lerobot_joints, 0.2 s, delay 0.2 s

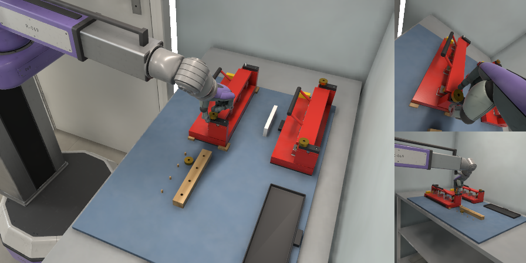R joints 2 87 170 37 -81 -84, 708 96 129, 0 0 -100, 20 98 0, 17, tips 15 22 122, 15 73 123, 6 36 86, -9 32 78, -18 32 70. Torso joints 668. Base. Camera 1026 -629 820, -33 64 -69, 89 46 0
{"j1.pos": 1.5, "j2.pos": 86.7, "j3.pos": 170.5, "j4.pos": 37.0, "j5.pos": -81.2, "j6.pos": -84.1, "grip.pos": 18, "thumb_x.pos": 15.4, "thumb_y.pos": 22.5, "thumb_z.pos": 122.1, "index_x.pos": 15.5, "index_y.pos": 72.6, "index_z.pos": 123.1, "middle_x.pos": 6.3, "middle_y.pos": 36.2, "middle_z.pos": 86.3, "ring_x.pos": -8.9, "ring_y.pos": 31.8, "ring_z.pos": 77.7, "little_x.pos": -18.4, "little_y.pos": 32.1, "little_z.pos": 70.3, "t1.pos": 668.1, "forward.pos": 0.0, "left.pos": 0.0, "turn_left.pos": 0.0}

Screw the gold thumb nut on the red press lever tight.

{"j1.pos": 1.5, "j2.pos": 86.6, "j3.pos": 169.3, "j4.pos": 37.0, "j5.pos": -80.6, "j6.pos": -83.1, "grip.pos": 9, "thumb_x.pos": 15.5, "thumb_y.pos": 26.9, "thumb_z.pos": 122.1, "index_x.pos": 15.5, "index_y.pos": 65.6, "index_z.pos": 123.1, "middle_x.pos": 6.4, "middle_y.pos": 36.3, "middle_z.pos": 85.7, "ring_x.pos": -9.1, "ring_y.pos": 31.7, "ring_z.pos": 77.5, "little_x.pos": -17.6, "little_y.pos": 32.3, "little_z.pos": 70.2, "t1.pos": 668.0, "forward.pos": 0.0, "left.pos": 0.0, "turn_left.pos": 0.0}
